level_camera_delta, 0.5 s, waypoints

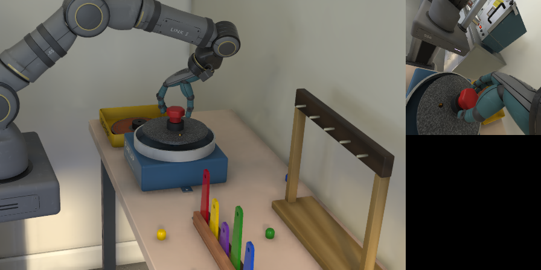R -36 587 1489, 0 100 0, -92 0 38, 50, tips 13 8 104, 18 70 105, 4 70 105. Base. Camera 742, 2 40 92, 100 -5 0

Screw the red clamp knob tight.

R500499500500500500488t500506500i500493500m500493500 B500500500
